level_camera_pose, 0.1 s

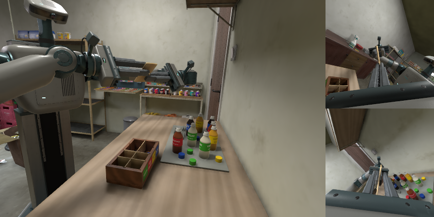R -70 0 600, 77 3 64, 41 75 -52, 26. L -60 30 650, -76 -2 -64, -41 -75 51, 3. Base. Camera 1180, 1 24 97, 100 -4 0
R483500400577503564541575448026 L485508412424498436459425551003 B500500500

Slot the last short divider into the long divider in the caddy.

R483500400577503564541575448000 L485508412424498435459425551000
